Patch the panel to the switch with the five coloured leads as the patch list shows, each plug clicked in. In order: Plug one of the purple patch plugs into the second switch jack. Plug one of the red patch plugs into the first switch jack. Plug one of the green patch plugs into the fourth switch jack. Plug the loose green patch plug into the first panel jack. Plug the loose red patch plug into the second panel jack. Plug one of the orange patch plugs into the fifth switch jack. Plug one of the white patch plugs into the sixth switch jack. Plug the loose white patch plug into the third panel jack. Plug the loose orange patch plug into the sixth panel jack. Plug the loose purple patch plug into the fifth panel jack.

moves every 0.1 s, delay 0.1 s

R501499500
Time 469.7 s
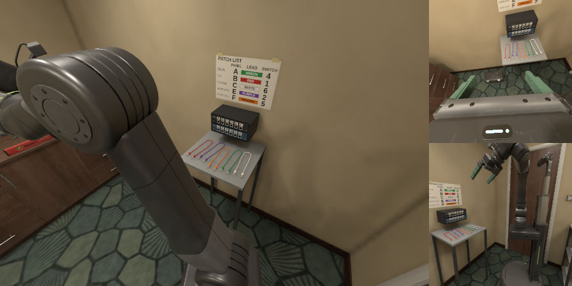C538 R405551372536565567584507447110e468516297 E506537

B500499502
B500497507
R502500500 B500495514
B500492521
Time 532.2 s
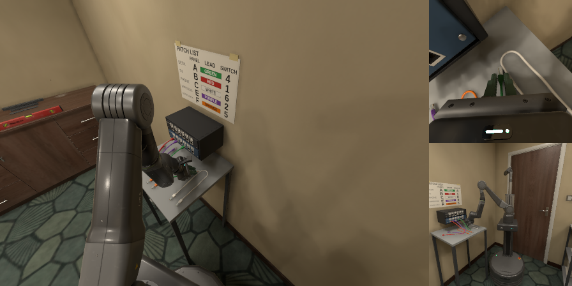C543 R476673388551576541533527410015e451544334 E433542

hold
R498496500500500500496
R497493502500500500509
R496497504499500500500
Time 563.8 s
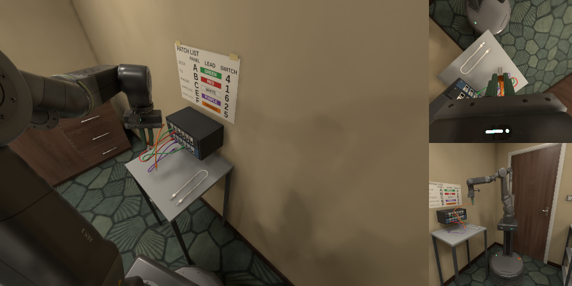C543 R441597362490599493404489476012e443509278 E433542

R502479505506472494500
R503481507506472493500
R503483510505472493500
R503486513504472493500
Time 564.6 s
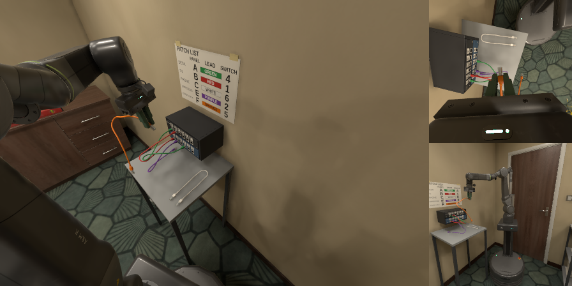C543 R444583371512599507458512410012e441509276 E433542

R505495524501471490500
R504495524501472489500
R504495524501472488500
R505496525501472488500
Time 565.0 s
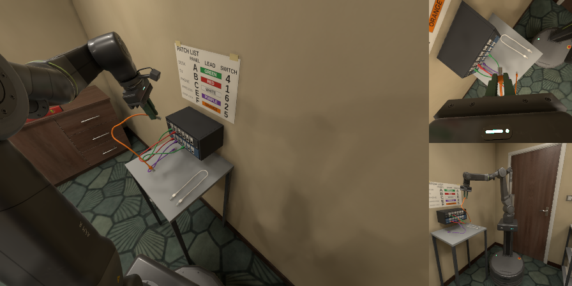C543 R447580382522596516501516401012e440510282 E433542

R506497525500473488500
R508501525499476489500
R509504526499479490500
R512509527500481490500
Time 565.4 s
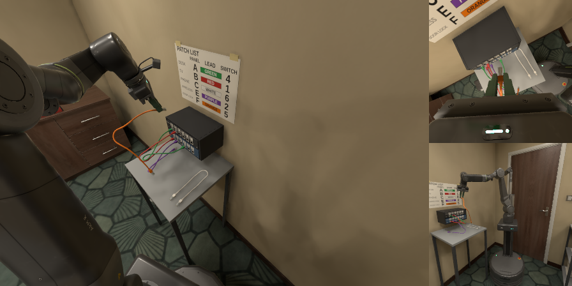C543 R450579394530592526543511410012e438512288 E433542

R514514526500484491500
R516518525500487493500
R517522525500489494500
R520529525500493496500
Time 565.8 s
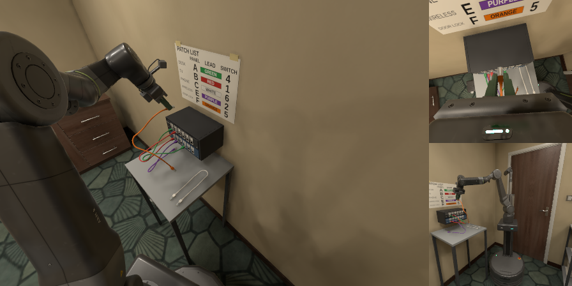C543 R456586406535588533565503424012e438516296 E433542

R520535522500496498500
R511535511
R498532497
R483528481
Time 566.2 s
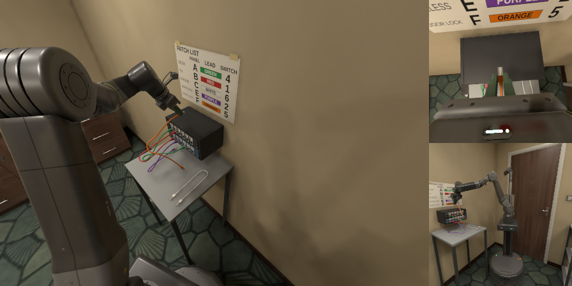C543 R463600415536587535570499429012e439521306 E433542

R473526470
R476530469
R485537473
R500542478
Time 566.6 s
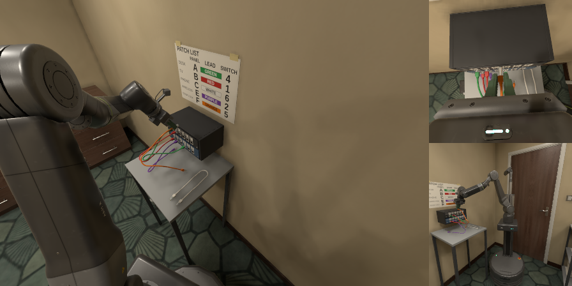C543 R454613405536586536570500429012e436520304 E433542

R511543480500501500500
R517541483501502499500
R518537487502503497500
R515530495504505496500
